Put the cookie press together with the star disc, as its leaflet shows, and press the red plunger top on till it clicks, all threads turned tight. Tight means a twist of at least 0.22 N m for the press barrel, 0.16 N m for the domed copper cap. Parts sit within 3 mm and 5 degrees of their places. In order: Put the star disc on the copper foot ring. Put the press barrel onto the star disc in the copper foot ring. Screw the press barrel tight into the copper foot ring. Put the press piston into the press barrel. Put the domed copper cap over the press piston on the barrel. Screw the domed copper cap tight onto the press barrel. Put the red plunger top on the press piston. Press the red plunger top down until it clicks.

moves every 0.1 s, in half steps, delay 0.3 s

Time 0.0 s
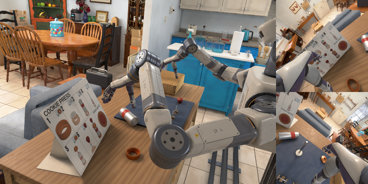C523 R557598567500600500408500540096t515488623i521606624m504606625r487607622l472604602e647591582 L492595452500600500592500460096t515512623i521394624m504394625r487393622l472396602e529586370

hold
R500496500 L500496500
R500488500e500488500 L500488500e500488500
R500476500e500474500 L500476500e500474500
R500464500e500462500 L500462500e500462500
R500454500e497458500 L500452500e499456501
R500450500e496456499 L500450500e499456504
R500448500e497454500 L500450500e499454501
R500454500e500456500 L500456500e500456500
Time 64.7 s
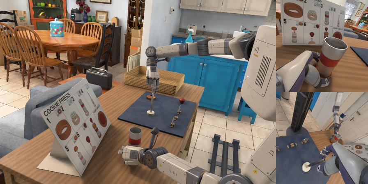C523 R536617553500600500511500401022t515528624i523565626m506565625r490540566l479539560e604549556 L510658452511567573599500485058t515490624i524417626m507417625r489457556l478458551e575604349

Rt500506500i500494500m500495500
Rt500505500i500495500m500495500
Rt500502499i500498499m500499499
Rt501507498i500496499m500497499r500500499l500501499
Rt501510497i499495498m500495498r500500497l501500497
Rt501510497i499494498l501501497
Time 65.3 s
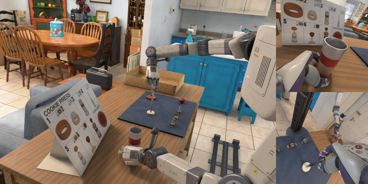C523 R536617553500600500511500401007t515535625i524557626m506558625r490540566l479539560e604549556 L510658452511567573599500485058t515490624i524417626m507417625r489457556l478458551e575604349

R500496500r500500497
R500488500m500495498r500500497l501500497
R497470497499500499500l500500498
R495448490r500500497l500500498
R489430474496500499500m499495498r500501497l500500498
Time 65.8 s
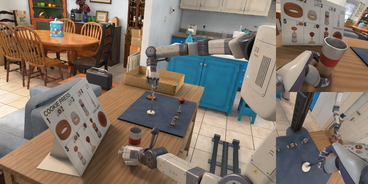C523 R536617553500600500511500401004t515538624i524556625m506557625r490540562l479540556e604549556 L510658452511567573599500485058t515490624i524417626m507417625r489457556l478458551e575604349

R480420453493500499500e497476503
R472420432489500498500t500509497r500501498l500501498
R468426418486500498500
R465436410486500498500
R463444406486500498500r499501499l500501499
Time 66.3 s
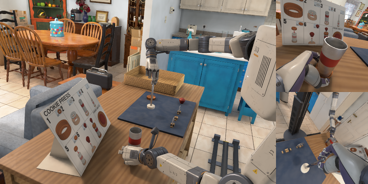C523 R533602546500600496511496401003t516538624i524556625m506557625r490541558l479540553e604545557 L510658452511567573599500485058t515490624i524417626m507417625r489457556l478458551e575604349

R463450403484500497500
R463454400483500498500
R463458400484500499500r500501499
R464464396484500499500
R464470396486502498500
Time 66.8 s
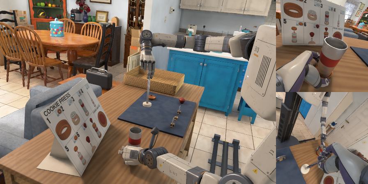C523 R524587522503599484511484402003t515538624i524555625m506557625r490542557l478541551e597544555 L510658452511567573599500485058t515490624i524417626m507417625r489457556l478458551e575604349

R466474394484502497500
R467478393484500499500
R470486393484500499500e454510470
R472496390487500499500
R475508390487500499500
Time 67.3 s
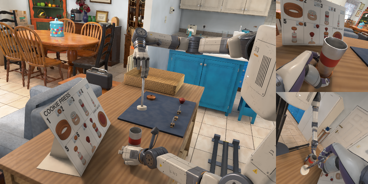C523 R515578495504596471510471405003t515538624i524555625m506557625r490543556l478541551e586547549 L510658452511567573599500485058t515490624i524417626m507417625r489457556l478458551e575604349

R483520399490500499500t500508498m500494497
R493530421493502499500
R500528449 Lt504469494i498516498m499513498
R503520473
R501510490
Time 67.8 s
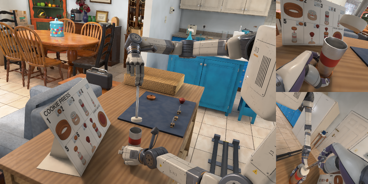C523 R509579468505592462510462408003t515538624i524555625m506557625r490543556l478541551e575551540 L510658452511567574599500485058t515490624i524417626m507417625r489457556l478458551e575604349

hold
hold
R500498500 Lt502468494
hold
hold
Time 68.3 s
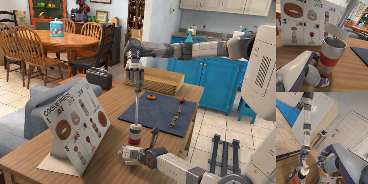C523 R509583463505592461510461408003t515538624i524555625m506557625r490543556l478541551e573554538 L510658452511567574599500485059t517490624i524417626m506417625r489457556l478458551e575604349

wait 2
R499504501
R500508503
R500512506 Lt501468494
R499514507
R499512507
R499510507
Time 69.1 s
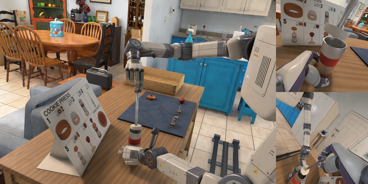C523 R509584463505592461510461409003t515538624i524555625m506557625r490543556l478541551e573554538 L510658452511567574599500485059t516490624i524416626m506417625r489457556l478458551e575604349

R499506510
R498504511
R498502511
R498502511
R499504510501500501500
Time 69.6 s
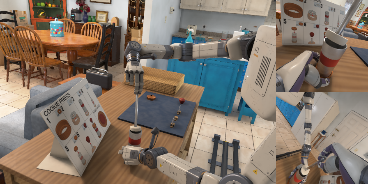C523 R509587465505592461510461409003t515538624i524555625m506557625r490543556l478541551e574555538 L510658452511567574599500485058t515490624i524417626m506417625r489457556l478458551e575604349

R499506504504500501500
R501506490513500501500
R503502476521500503500
R505500459529498504500
R507500450534500504500
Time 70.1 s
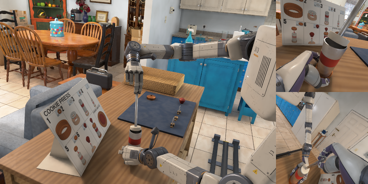C523 R508588468504592462510462408003t515538624i524555625m506557625r490543556l478541551e574555539 L510658452511567573599500485058t515490624i524417626m506417625r489457556l478458551e575604349

R506502449536500505500
R506502452534500507500
R504504463526500504500
R503502476517500502500t499508497i499496499m500493496
R501502490
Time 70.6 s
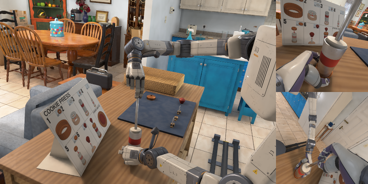C523 R509589459502599486511486402003t515538624i524555625m506557625r490543556l478541551e568549535 L510658452511567574599500485058t515490624i524417626m506417625r489457556l478458551e575604349

hold
hold
hold
R500512500
R500526500
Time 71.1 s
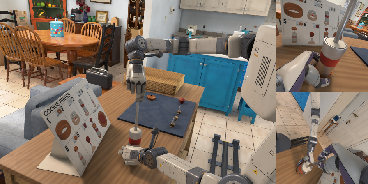C523 R510589454500600500511500401003t515537624i523554625m506557624r490543556l478541551e564546532 L510658452511567574599500485058t515490624i524417626m506417625r489457556l478458551e575604349

R500546500
R500560500
R500572500
R499572501
R499568499
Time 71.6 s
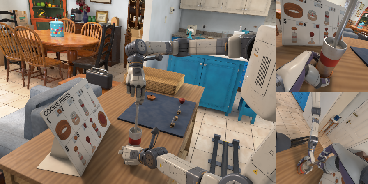C523 R510594454500600500511500401003t515537624i523554625m506557624r490543556l478541551e564548531 L510658452511567574599500485058t515490624i524417626m506416625r489457556l478458551e575604349

R499562499
R500552500
R501542501
R500528500
R500516500
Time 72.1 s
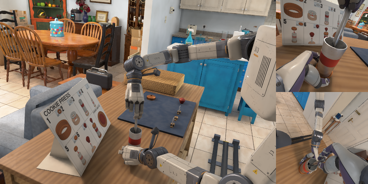C523 R510612454500600500511500401003t515537624i523554625m506557624r490543556l478541551e565556529 L510658452511567573599500485058t515490624i524417626m506417625r489457556l478458551e576604349

R499506499
hold
R500500500
hold
hold
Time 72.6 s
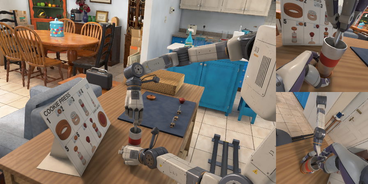C523 R510618454500600500511500401003t515537624i523554625m506556624r490543556l478541551e566559529 L510658452511567573599500485058t515490624i524417626m506416625r489457556l478458551e575604349

Rt500505499i500499500m500497499
Rt500501500i500499500m500499500
R500498500t500498500i500502500m500502500
R500496500t500496500i500504500m500504500
R499492499t500489500i500513500m500511500r500499502l500499501
R497484500t500478500i500523500m500523500r500497503l501497503
R500468500t500470500i500531501m500529501r500498506l501498505
R502454504t500474500i500527500m500525500r500499504
R504454520l500500502
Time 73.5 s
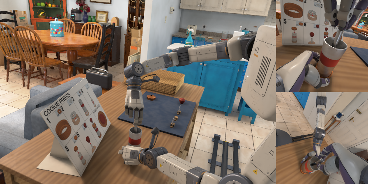C523 R510617454500600500511500401021t515529625i524564625m506565625r490542557l478541552e566558529 L510658452511567573599500485058t515490624i524417626m506416625r489457556l478458551e575604349

R507462544r500500502l500500502
R513474576m500502500r500500502
R517482601r500500502l501500502
R521492618r500500502l501500502
R521496618r500500502
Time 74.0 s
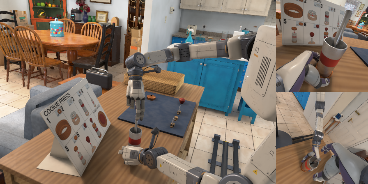C523 R511607459500600500511500401081t515499625i524595625m507595625r490540563l478539557e567554533 L510658452511567574599500485058t515490624i524417626m506416625r489457556l478458551e575604349

R521502615500498500500
R519504614501494499500r500500501
R519508616501484499500
R519510616501474499500
R519512616500462500500
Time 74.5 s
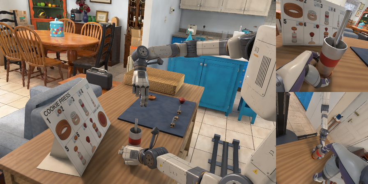C523 R517606488499600499512500401081t515498625i524595625m507595625r490540566l479539559e582550546 L510658452511567573599500485058t515490624i524417626m506416625r489457556l478458551e575604349

R519512616500452500500
R521514615501442499500
R519516614503436500500
R519518614503428500500
R518518615503422500500
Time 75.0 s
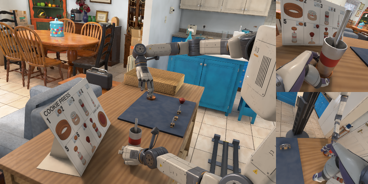C523 R522608518499600499541499409081t515498625i524595625m507595625r490540566l479539559e587549550 L510658452511567573599500485058t515490624i524417626m506416625r489457556l478458551e575604349

R518520615503416500500e466488484
R518522615503412500500e475474489
R518522612503408500500
R518522612504406498500
R519524608504404498500
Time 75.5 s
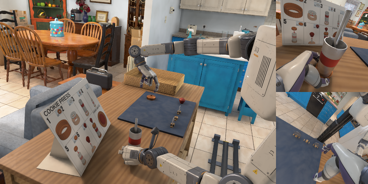C523 R528613547499600499588500453081t515498625i524595625m507595625r490540566l479539559e582548546 L510658452511567573599500485058t515490624i524417626m506417625r489457556l478458551e576604349

R517526607503404500500
R516528602503404500500
R516530600503404503500
R514532596503404503500
R515534594501404501500
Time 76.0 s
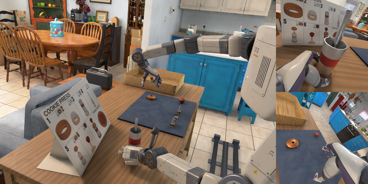C523 R533619574500600499595500531081t515498625i524595625m507595625r490540566l479539559e583544548 L510658452511567574599500485058t515490624i524417626m506416625r489457556l478458551e576604349

R514536590501406501500
R512542589503406503500
R512552583503408503500
R510560576501412501500
R506556553501436501500
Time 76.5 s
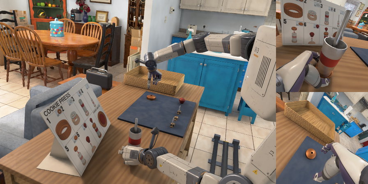C523 R538627598501600499543501590081t515498625i524595625m507595625r490540566l479539559e597542555 L510658452511567573599500485058t515490624i524417626m506416625r489457556l478458551e575604349

R502548528502464504500
R498534509500484503500
R499522501
R497510500
hold
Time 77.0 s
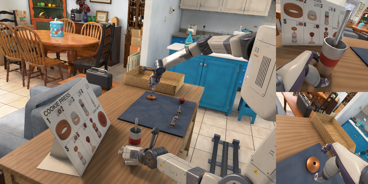C523 R540640612500600500490500599081t515498625i524595625m507595625r490540566l479539559e605545557 L510658452511567573599500485058t515490624i524417626m506416625r489457556l478458551e575604349

hold
hold
R499506499t500504500i500496500m500496500
R499514499501500501500
R500526500t500501500i500499500m500499500
R501536501t500504500i500497500m500497500r500500499
